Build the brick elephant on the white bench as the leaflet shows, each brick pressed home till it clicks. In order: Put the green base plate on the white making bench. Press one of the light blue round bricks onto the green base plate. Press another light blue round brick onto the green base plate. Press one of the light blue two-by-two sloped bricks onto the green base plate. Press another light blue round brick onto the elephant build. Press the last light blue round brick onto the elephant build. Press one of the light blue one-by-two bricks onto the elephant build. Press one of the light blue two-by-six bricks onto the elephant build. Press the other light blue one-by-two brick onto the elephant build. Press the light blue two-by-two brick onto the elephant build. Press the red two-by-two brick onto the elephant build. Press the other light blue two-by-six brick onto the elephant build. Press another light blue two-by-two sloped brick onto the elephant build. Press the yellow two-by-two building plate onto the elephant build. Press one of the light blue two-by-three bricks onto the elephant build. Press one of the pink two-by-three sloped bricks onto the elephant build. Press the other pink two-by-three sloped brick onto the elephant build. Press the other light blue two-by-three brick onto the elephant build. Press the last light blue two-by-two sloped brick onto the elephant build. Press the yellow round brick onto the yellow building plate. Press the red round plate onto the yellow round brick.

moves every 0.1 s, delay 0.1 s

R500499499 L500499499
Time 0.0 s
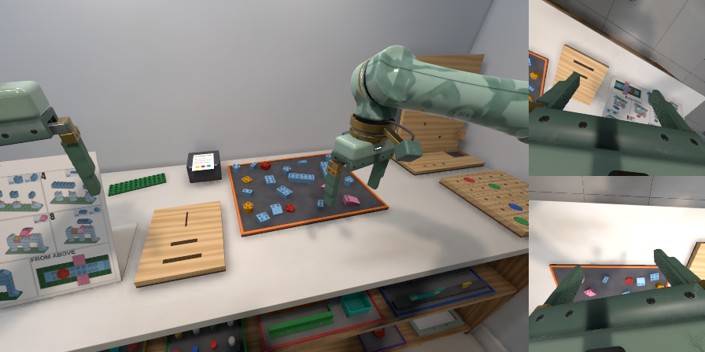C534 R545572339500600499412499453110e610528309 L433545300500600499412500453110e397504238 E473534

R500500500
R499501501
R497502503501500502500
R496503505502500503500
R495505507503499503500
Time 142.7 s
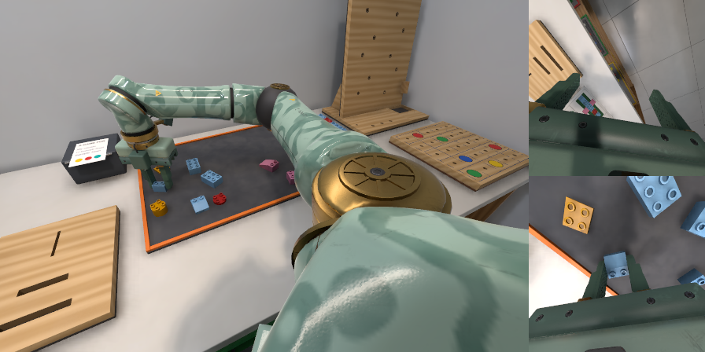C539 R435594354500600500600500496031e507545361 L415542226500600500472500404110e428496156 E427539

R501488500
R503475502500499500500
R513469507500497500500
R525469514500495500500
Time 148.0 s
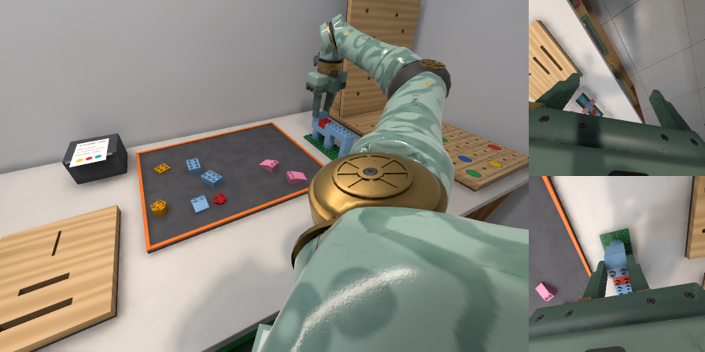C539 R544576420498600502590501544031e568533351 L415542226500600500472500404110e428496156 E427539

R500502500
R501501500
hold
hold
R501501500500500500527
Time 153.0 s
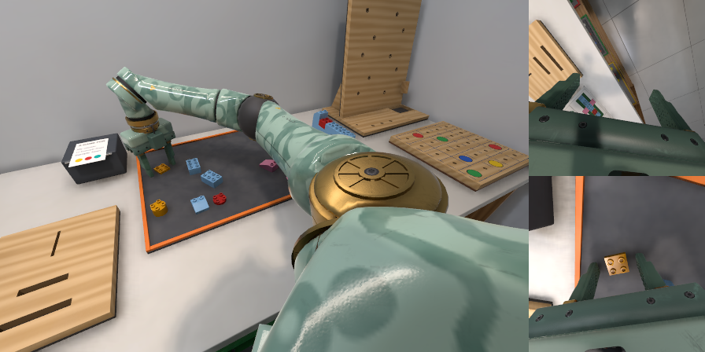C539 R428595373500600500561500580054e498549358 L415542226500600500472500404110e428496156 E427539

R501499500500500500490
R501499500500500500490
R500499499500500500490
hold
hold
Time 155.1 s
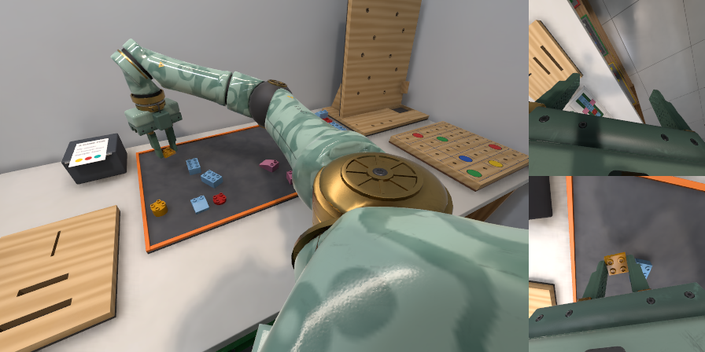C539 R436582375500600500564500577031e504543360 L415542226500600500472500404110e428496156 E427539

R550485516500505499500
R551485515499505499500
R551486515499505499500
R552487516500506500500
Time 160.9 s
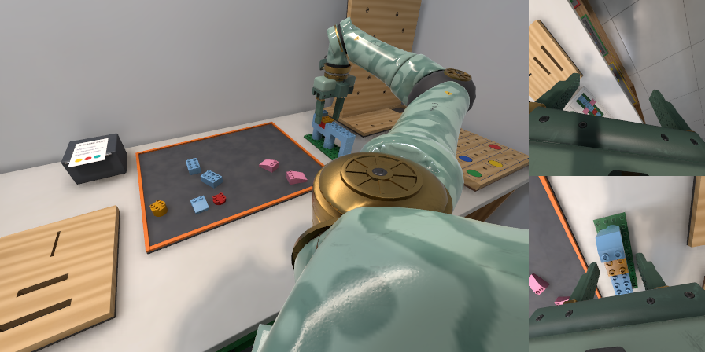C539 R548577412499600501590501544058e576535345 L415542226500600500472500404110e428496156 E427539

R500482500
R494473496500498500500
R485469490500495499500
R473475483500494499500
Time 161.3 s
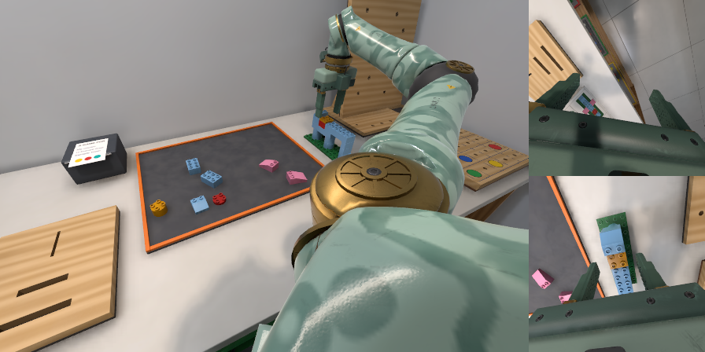C539 R547570412499600501589501545058e575531345 L415542226500600500472500404110e428496156 E427539

R463486477500493500500e499499501
R457496473499493500500e498505502
R456501473499493501500e495507505
R456505473500493501500e493509507
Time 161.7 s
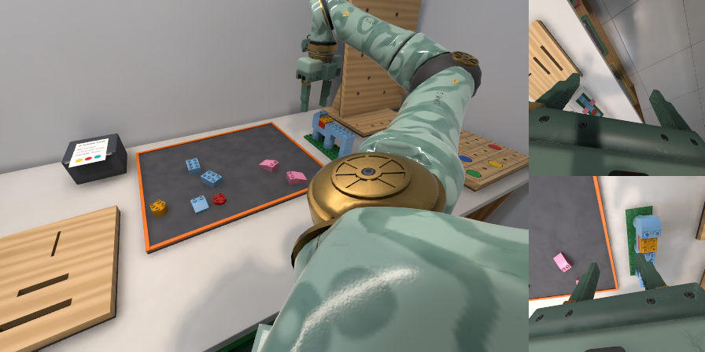C539 R532563402500600501584500554058e574529346 L415542226500600500472500404110e428496156 E427539

R456509473500493500500e490509509
R457512472499494500500e487510511
R457513473499494501500e485511512
R457514473499493501500e482511513
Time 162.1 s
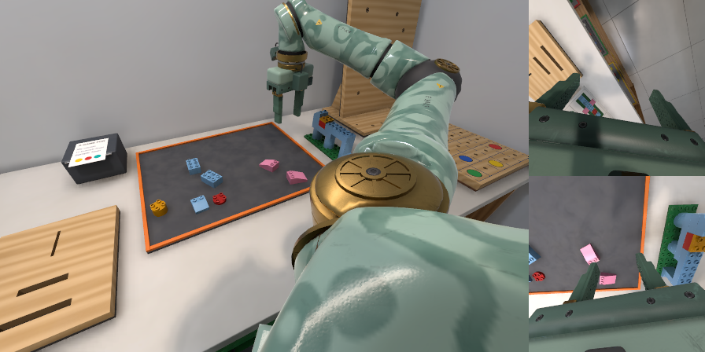C539 R513566390500600501578499562058e570532349 L415542226500600500472500404110e428496156 E427539

R457515473499493501500
R457516474500493500500
R458516474500493500500
R459516474499493501500
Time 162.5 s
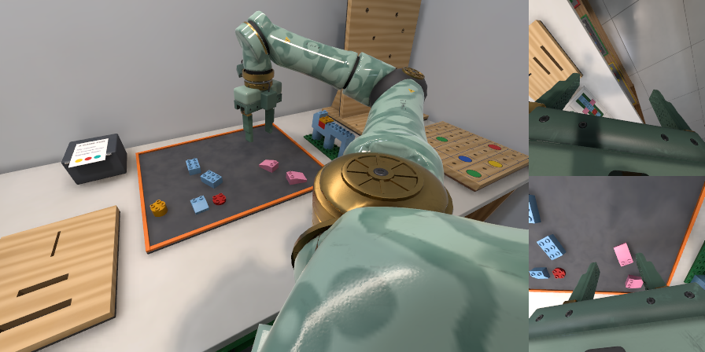C539 R494573378500600501571499570058e561537355 L414542226500600500472500404110e428496156 E427539

R458517473499493501500
R459518474500493501500
R461518476500494501500
R469517480500494500500
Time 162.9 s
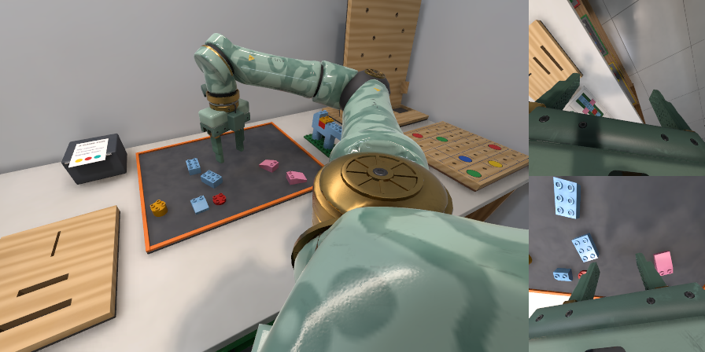C539 R476581367500600500563500577058e548539360 L414542226500600500472500404110e428496156 E427539

R480516487500495500500
R489511493
R496505497
R499500499500500501500
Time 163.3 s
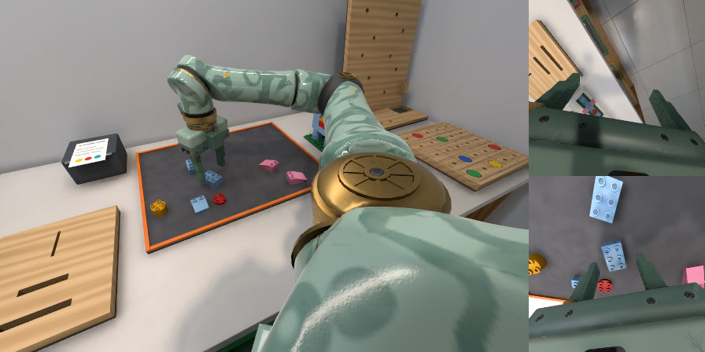C539 R466588360501600500558499581058e538540362 L414542226500600500472500404110e428496156 E427539

hold
hold
hold
R501506500
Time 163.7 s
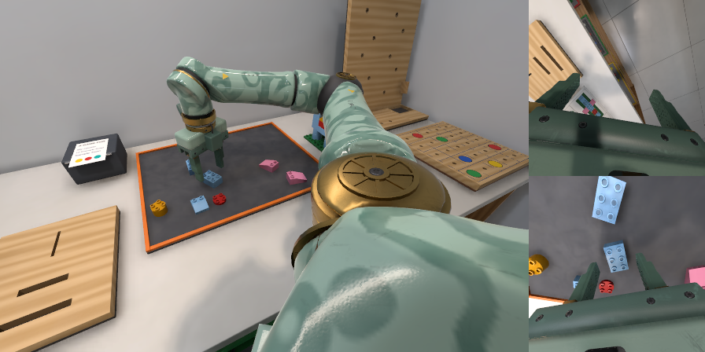C539 R466588360500600500558500581058e538541362 L414542226500600500472500404110e428496156 E427539

R501512500
R500514500
R500512499
R500507499
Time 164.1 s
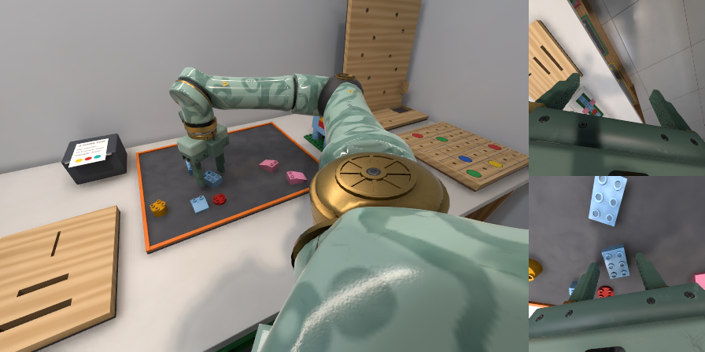C539 R466593360500600500558500581058e538541362 L414542226500600500472500404110e428496156 E427539

R501503500500499500500
R501501500
hold
hold
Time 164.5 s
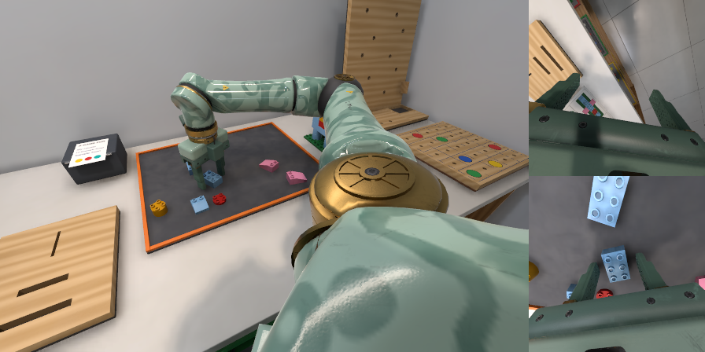C539 R466595360500600500557500582058e539541362 L414542226500600500472500404110e428496156 E427539

R500499500500500500460
R500499500500500500460
R500499500500500501460
hold
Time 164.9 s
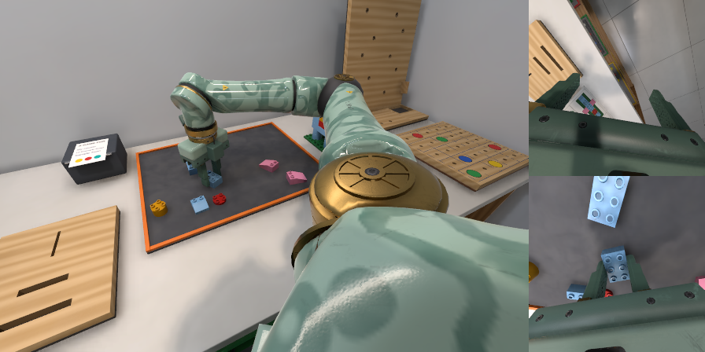C539 R466595360500600500557500582031e538541362 L414542226500600500472500404110e428496156 E427539

hold
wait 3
R501488500
R503476500500501500500
R512468503500504500500
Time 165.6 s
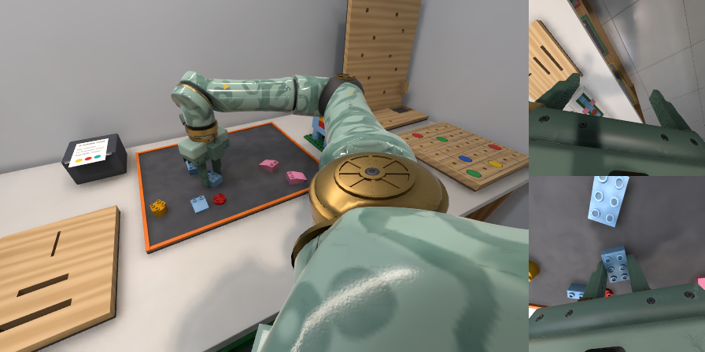C539 R466593360499600500557500582031e539541362 L414542226500600500472500404110e428496156 E427539

R524466508500506499500
R536471512500507499500
R543478514500507499500e535497490
R547482515500507499500
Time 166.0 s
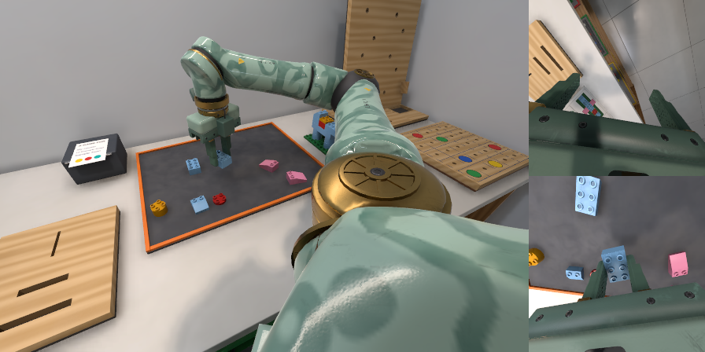C539 R475580364499600500564500577031e547538361 L414542226500600500472500404110e428496156 E427539

R548483516500507499500
R549483516500507499500
R549484515500507499500
R548485515500507499500e532494479
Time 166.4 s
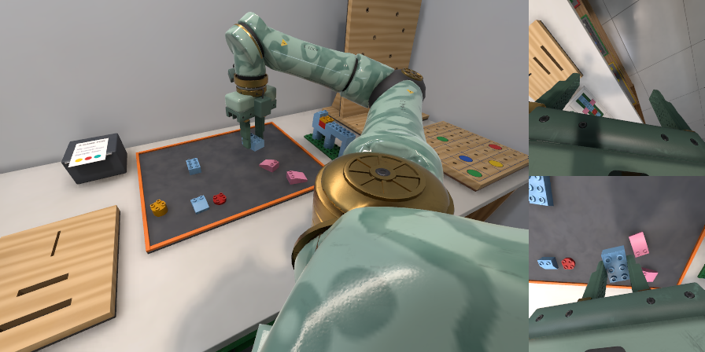C539 R496572371500600500571500570031e564536353 L415542226500600500472500404110e428496156 E427539

R548486516500507500500e528494479
R549486516500507500500e526491478
R550487516500506499500e523489478
R550489516500507499500
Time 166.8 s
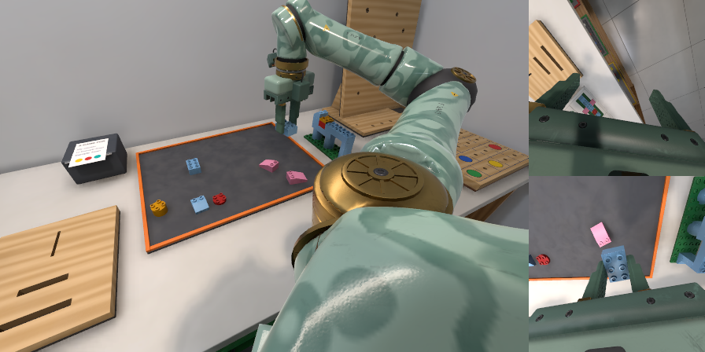C539 R516566378499600500578501562031e577534344 L415542226500600500472500404110e428496156 E427539

R550492516500507499500
R550497517500507499500
R549502516500507499500e513497483
R547505515501506499500e511500486
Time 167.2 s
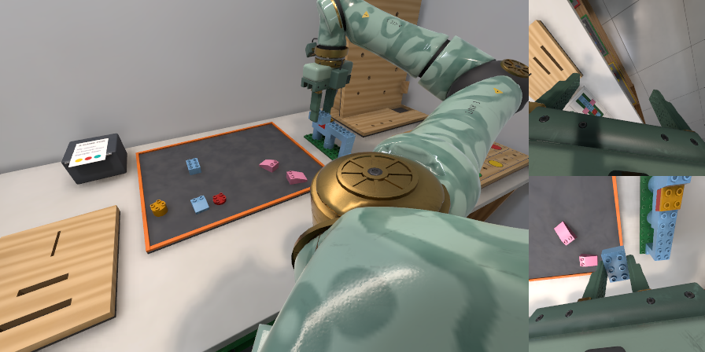C539 R538562385499600499584501554031e585529335 L415542226500600500472500404110e428496156 E427539

R544507514501506499500e509501489
R532510510500505499500
R519512506500504500500
R508508503
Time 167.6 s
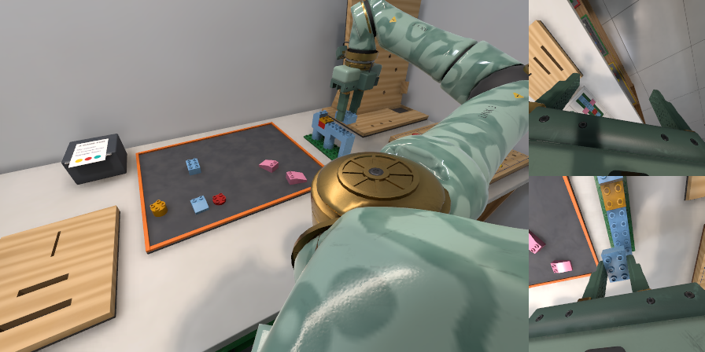C539 R555566391500600500589500546031e589530330 L414542226500600500472500404110e428497156 E427539

R503503501
hold
hold
hold
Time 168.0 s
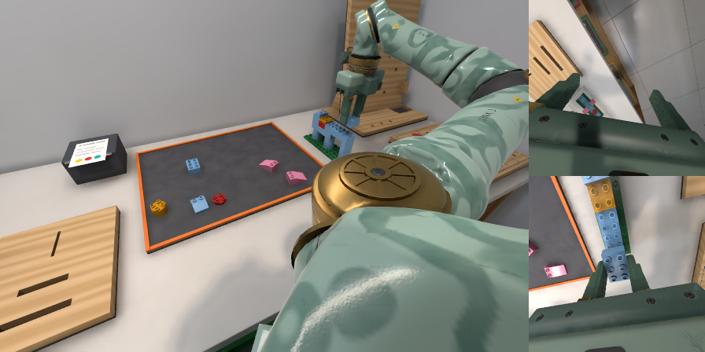C539 R558568392500600500589500545031e590531329 L414542226500600500472500404110e428497156 E427539

hold
hold
R499499500
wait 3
R501503499
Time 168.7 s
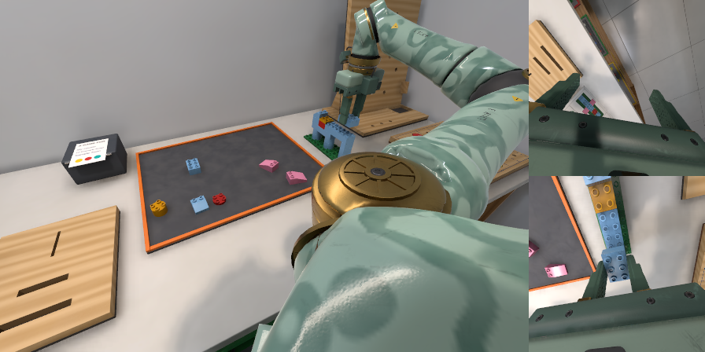C539 R557568392500600500589500545031e590531330 L414542226500600500472500404110e428496156 E427539

R501507499
R501510500
R500512500
R500510499
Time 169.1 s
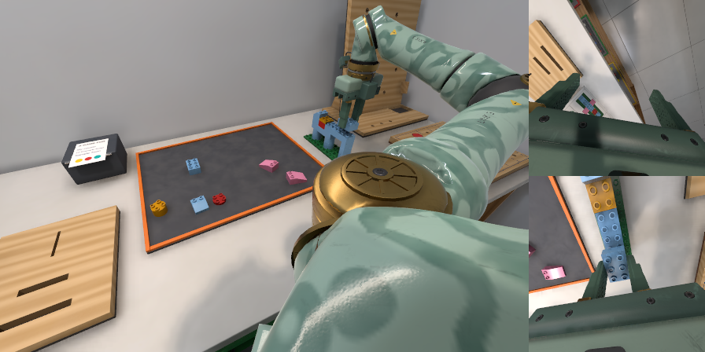C539 R557572392500600500589500545031e590533329 L414542226500600500472500404110e428496156 E427539

R501508500
R501505500
R500503499
R501501499
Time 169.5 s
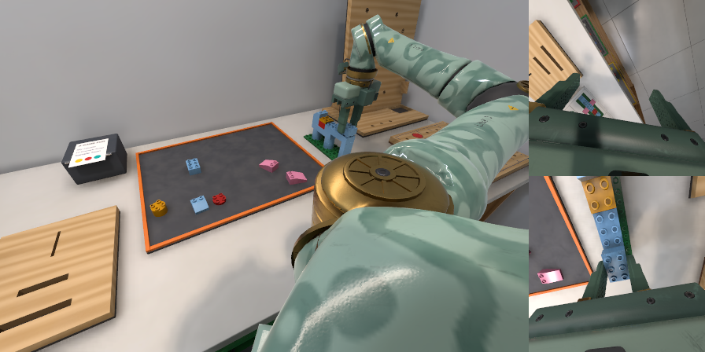C539 R557575392500600500589500545031e590535329 L414542226500600500472500404110e428496156 E427539

R501500499
R501500500
R501501501
R500501501
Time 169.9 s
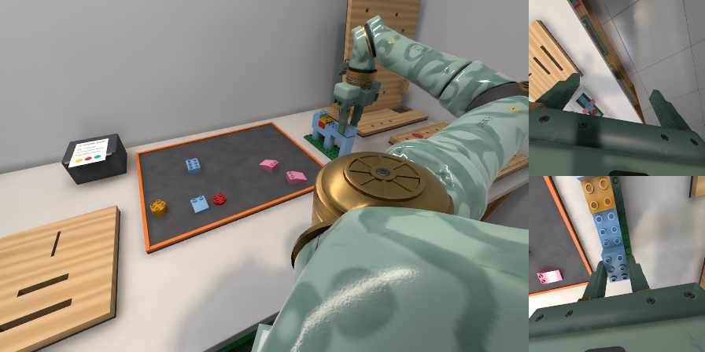C539 R558575392500600500589500545031e591535329 L414542226500600500472500404110e428497156 E427539

R499501501
hold
R499501499
R500502499
R501504499
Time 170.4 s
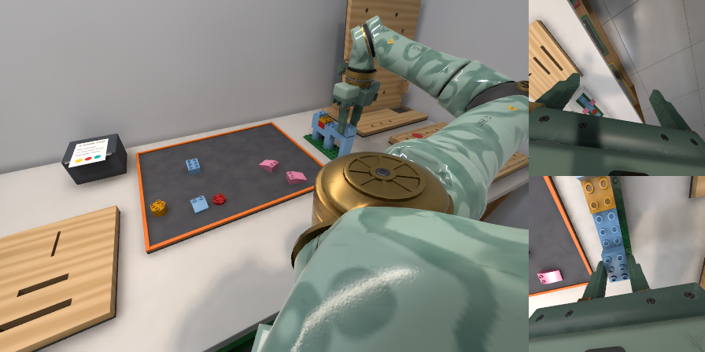C539 R557575392500600500590500545031e590535329 L414542226500600500472500404110e428497156 E427539

R501509500
R501513500e500510500
R500512500
R500510500
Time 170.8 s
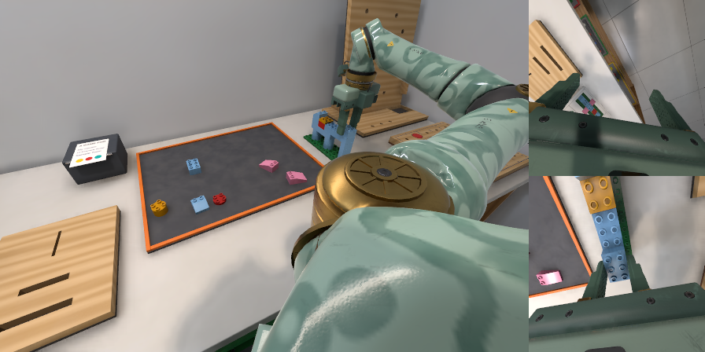C539 R557576392499600501590500545031e591536329 L415542226500600500472500404110e428497156 E427539

R501505500
R501501500
R501500500
hold
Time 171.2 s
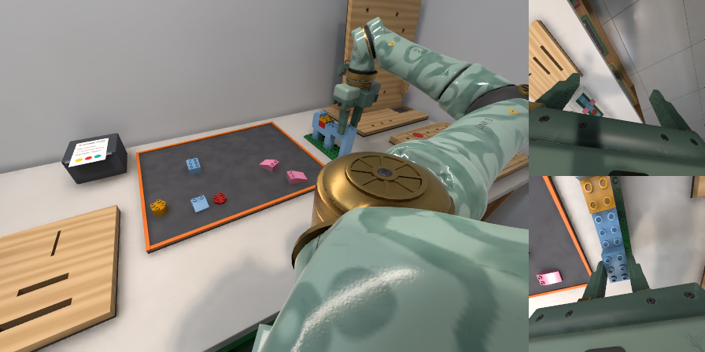C539 R558576392500600501590500545031e591536329 L415542226500600500472500404110e428496156 E427539

hold
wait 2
R500500500499500500527
hold
hold
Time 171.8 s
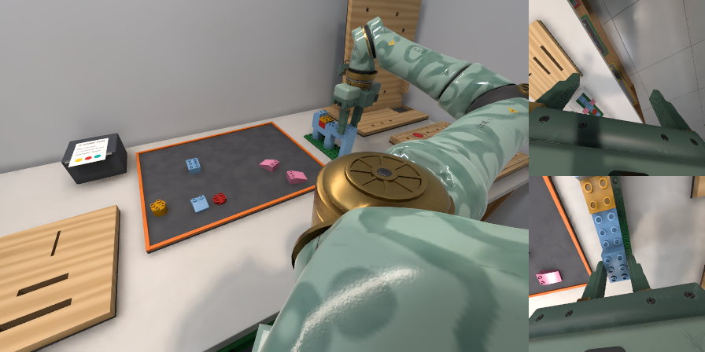C539 R558576392500600500589500545048e591536329 L415542226500600500472500404110e428496156 E427539

hold
R500497499
R500488499
R499478499500498500500
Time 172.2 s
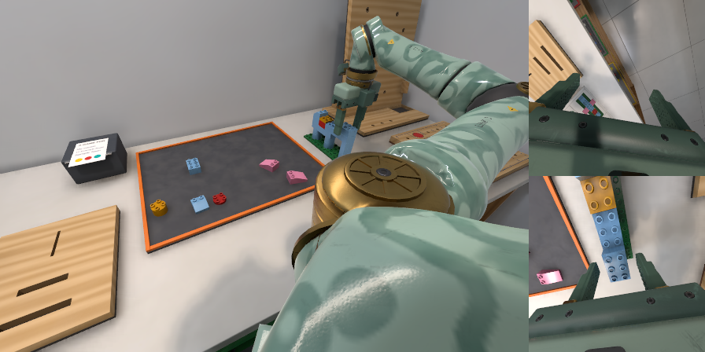C539 R557575392500600500589500545058e590535329 L415542226500600500472500404110e428496156 E427539

R494473494500489500500
R488474489500478500500e499484498
R478484482500473500500e500491498
R470494476500472500500e501497498
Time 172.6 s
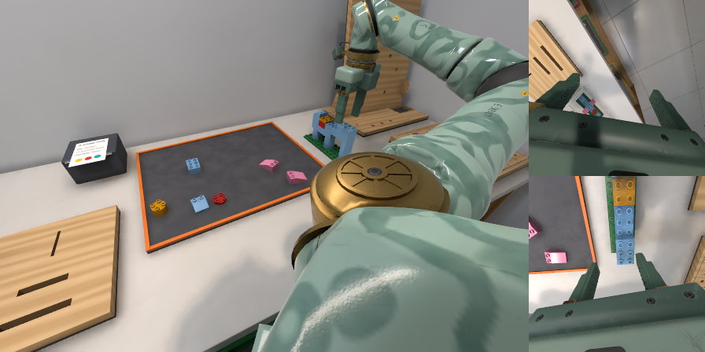C539 R553564389500600500577500564058e590528329 L415542226500600500472500404110e428496156 E427539

R465500472500472500500e501500499
R465504471500472500493e499503502
R468512474499472500500e499508504
R471521477499471500500e499513505
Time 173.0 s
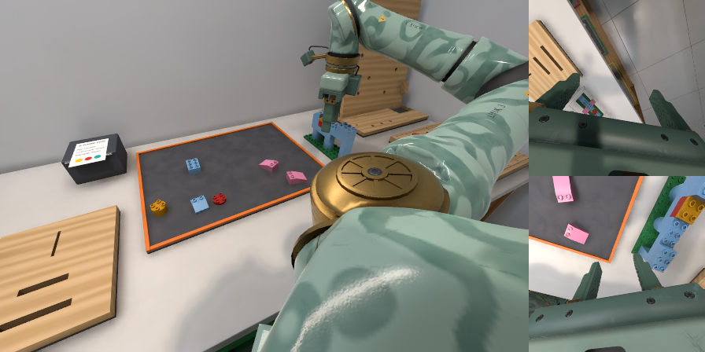C539 R539565377501600501544499590051e590528328 L415542226500600500472500404110e428496156 E427539

R474529479499471500500
R476532480499472501500
R478533482499473501500
R481532485500475501500
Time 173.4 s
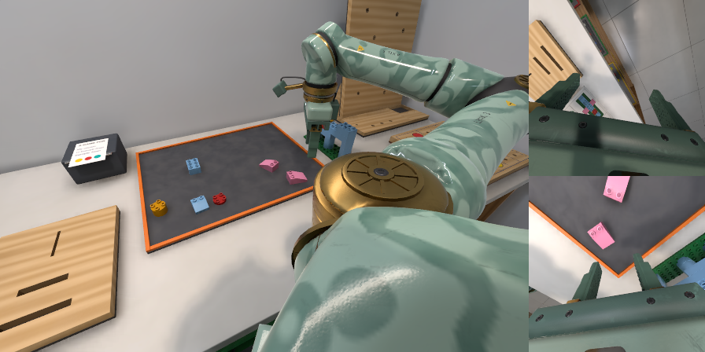C539 R528578367501600500501500600051e589533330 L415542226500600500472500404110e428496156 E427539

R488526489500481500500e498511504
R493518493500486500500
R497509497500493501500
hold
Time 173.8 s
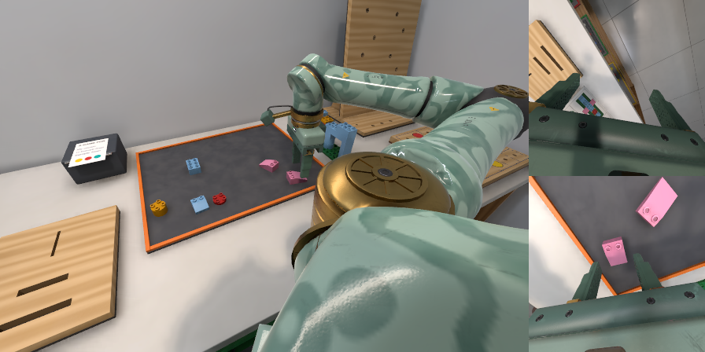C539 R523588363501600500475500597051e588537332 L415542226500600500472500404110e428496156 E427539

R501499500500500500500
hold
R500501500
R500506500
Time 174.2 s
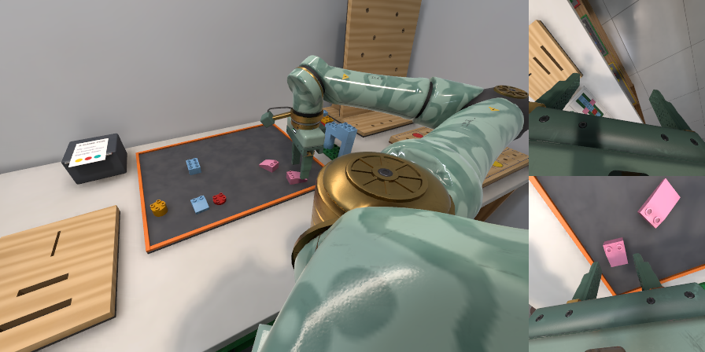C539 R523588363500600500475500597051e588537332 L415542226500600500472500404110e428496156 E427539

R500512500500499500500
R500514500
R500513500
R500508500
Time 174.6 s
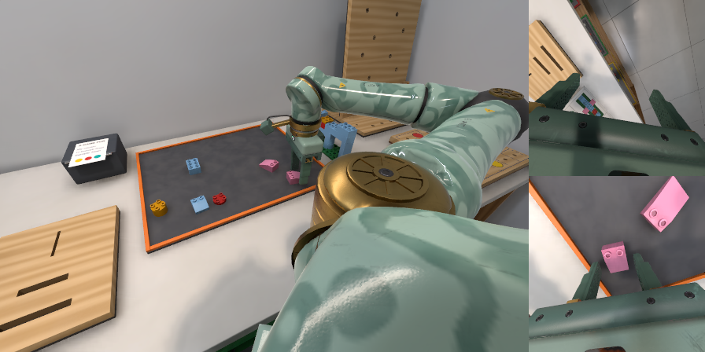C539 R523593363501600500474500596051e588538332 L415542226500600500472500404110e428496156 E427539

R501503500
R501501500
hold
hold
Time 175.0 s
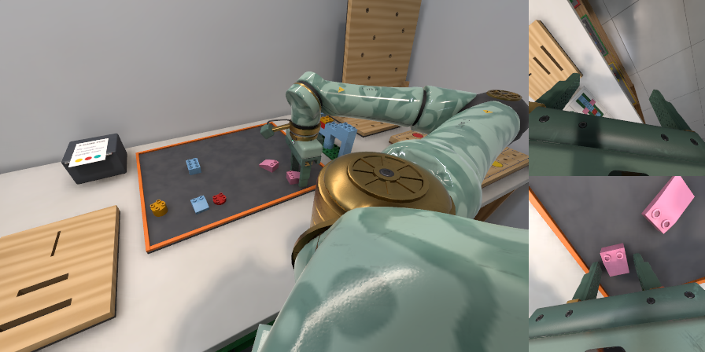C539 R523595363500600500474500596051e588539332 L415542226500600500472500404110e428496156 E427539

R500500500500500500460
R500500500500500500460
R500499500500500500460
R501499499500500500490
R501500499500500500490
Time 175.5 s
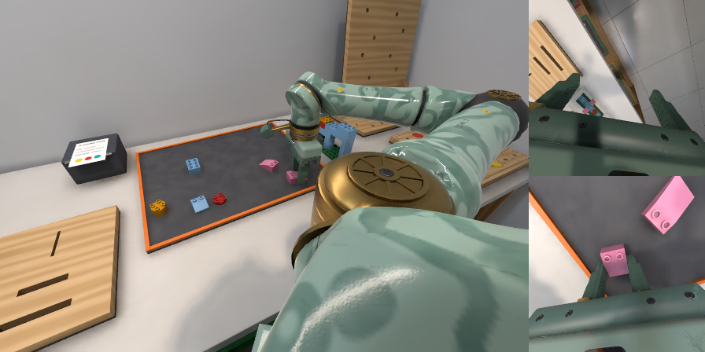C539 R523595363501600500474500596031e588539333 L415542226500600500472500404110e428496156 E427539

R500500500500500500490
R500499500
hold
hold
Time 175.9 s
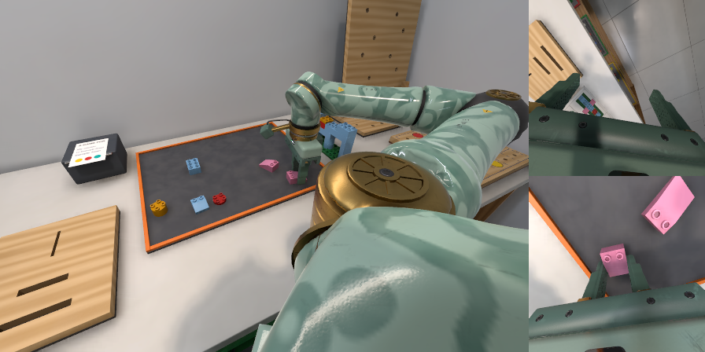C539 R523595363501600500474500596031e588539333 L415542226500600500472500404110e428496156 E427539

hold
hold
R500489500500501501500e499501500
R501478500500503501500e500498499
R502476501500513500500e499496501
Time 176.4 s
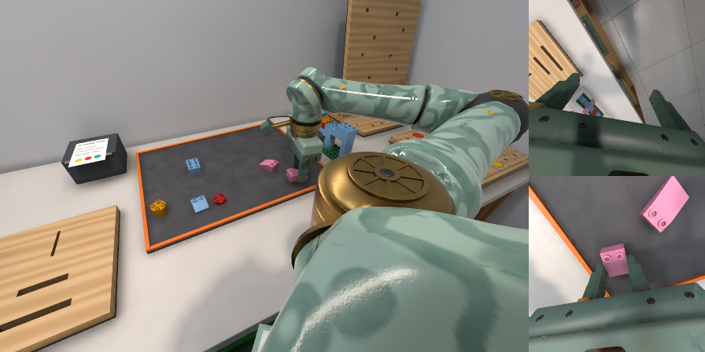C539 R523592363500600500475500597031e588539332 L415542226500600500472500404110e428496156 E427539

R502480502500523500500e498498502
R503482504500527500500e498499502
R504483505500528500500e498499502
R506483507500529500500e498498502
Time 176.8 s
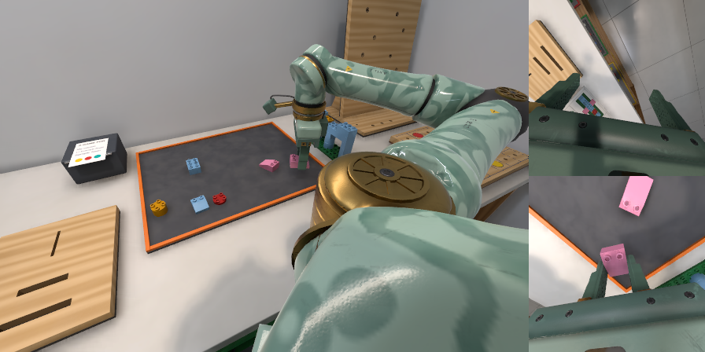C539 R524583365500600500509500600031e588538332 L415542226500600500472500404110e428496156 E427539

R507484509500528500500e499499502
R508485511500529500500e499499502
R508486512500529500500e498498502
R508485512500528500500e498497502
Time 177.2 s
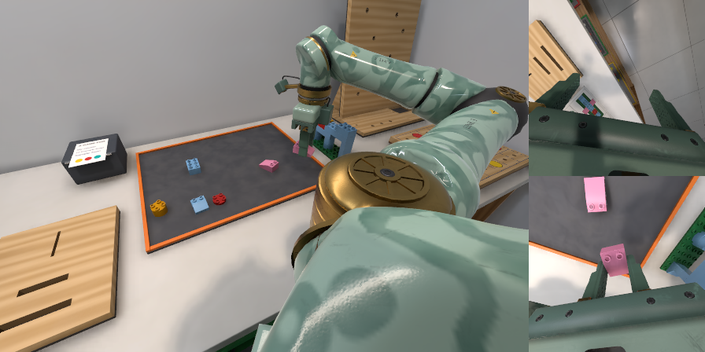C539 R526576369500600500551500586031e587538333 L414542226500600500472500404110e428496156 E427539

R508485511501528500500e498497502
R509486511501528500500e498496502
R509486511500528500500e497495503
R509486512500529500500
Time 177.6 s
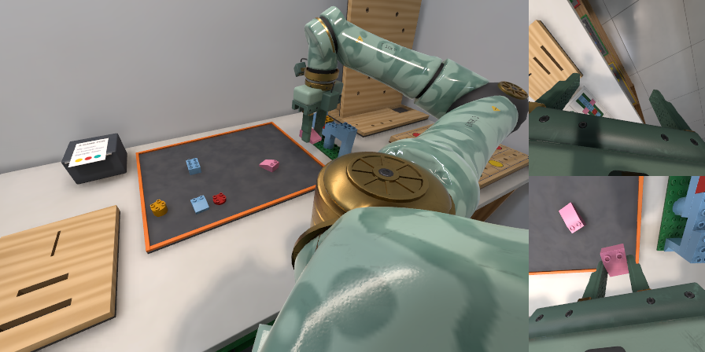C539 R530570374500600500583500556031e587536334 L415542226500600500472500404110e428496156 E427539

R509488512500528500500
R510489513501528500500e498491501
R510491514501528500500e499489500
R511495515500528500500e499491500
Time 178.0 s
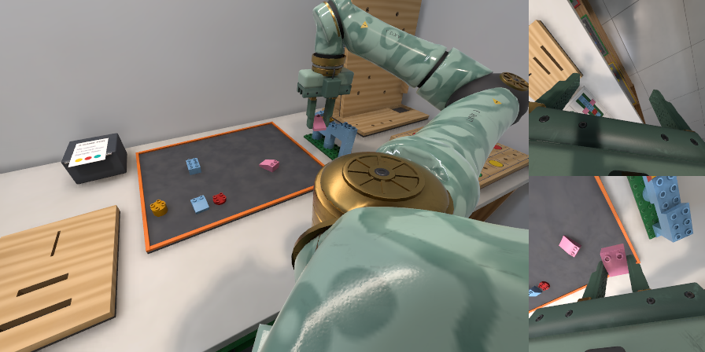C539 R534565380500600500599500516031e586533335 L415542226500600500472500404110e428496156 E427539

R512497516500529500500e498497502
R511499516501528500500e498498502
R511500516501528500500e498496502
R512501515501528500500e497499503
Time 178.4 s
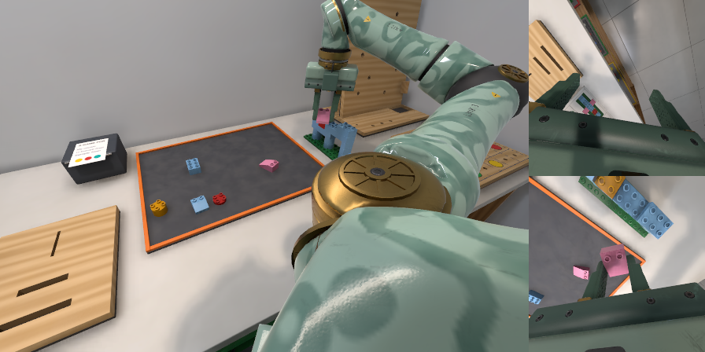C539 R539564387500600500596500472031e585531336 L415542226500600500472500404110e428496156 E427539

R512501516501528500500
R511502516500528500500e496499504
R511504514500528500500e497499504
R510506511501528500500e498504504
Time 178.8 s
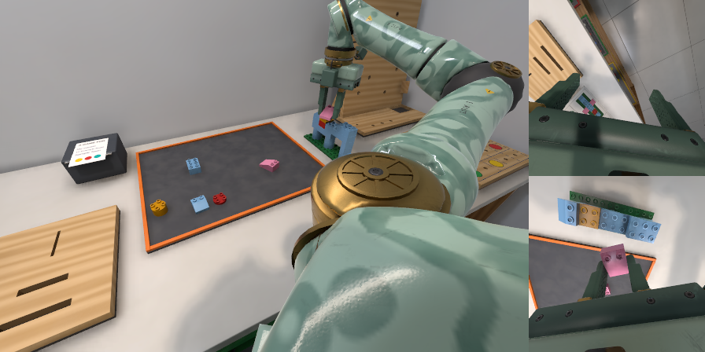C539 R544565394500600499575500434031e583530337 L415542226500600500472500404110e428496156 E427539

R507507509501526500500
R504507507500521500500
R503505504500514500500e499500501
R502502501501507500500e500497500
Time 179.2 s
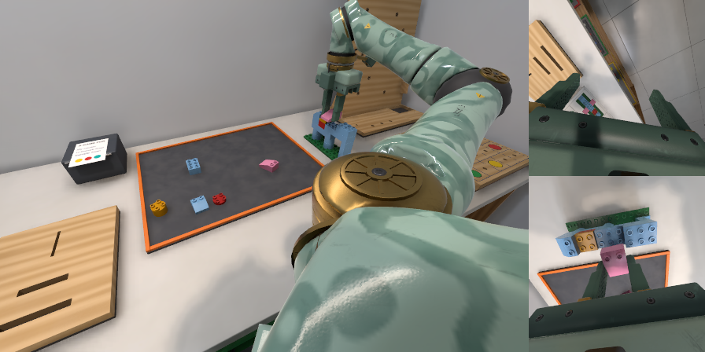C539 R546568398500600499548500412031e582533339 L415542226500600500472500404110e428496156 E427539

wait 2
R500500500
hold
R501503500499500500500
R501507500498500501500
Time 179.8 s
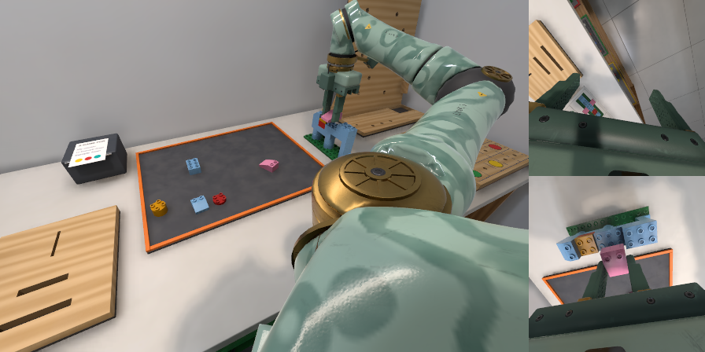C539 R546569398500600500544500410031e583532338 L415542226500600500472500404110e428496156 E427539

R501511500498499501500
R500512499
R500510498
R501507498
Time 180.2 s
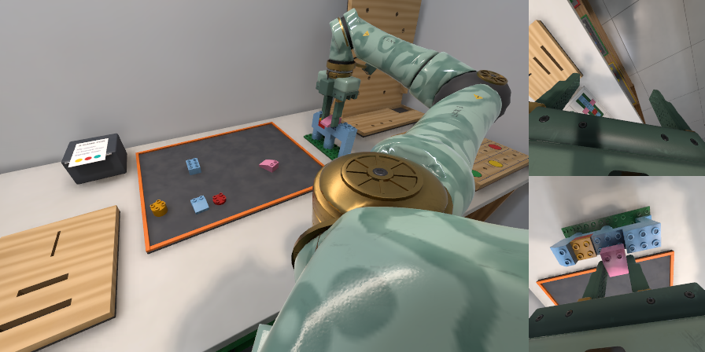C539 R546573398499600498545498411031e583534339 L415542226500600500472500404110e428496156 E427539

R501505499
R501503499
R501502499
R502502499
